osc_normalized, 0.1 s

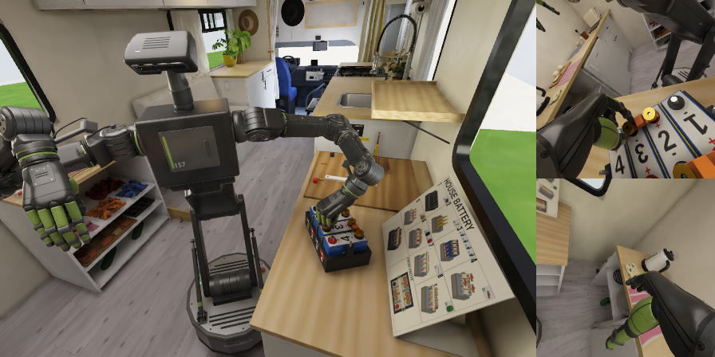R 380 -210 382, 0 -1 -100, 92 39 0, 96, tips 15 -12 123, 21 106 124, 4 106 125, -13 107 122, -28 104 102. L 282 401 134, 1 -1 -100, 2 100 -1, 2, tips 4 -35 124, 26 -58 126, 7 -44 70, -10 -42 61, -22 -40 55. Base. Camera 830 136 726, -82 12 -56, 19 98 -7

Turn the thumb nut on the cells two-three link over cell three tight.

[0.002, 0.001, -0.001, 0.000, 0.000, 0.000, -1.00, 0.000, 0.000, 0.000, 0.000, 0.000, 0.000, 0.000, 0.000, 0.000, 0.000, 0.000, 0.000, 0.000, 0.000, 0.000, 0.000, 0.000, 0.000, 0.000, 0.000, 0.000, 0.95, -0.011, 0.008, 0.000, 0.010, -0.008, 0.001, 0.000, 0.000, 0.000, 0.000, 0.000, 0.000, 0.000, 0.000, 0.000, 0.000, 0.000, 0.000]
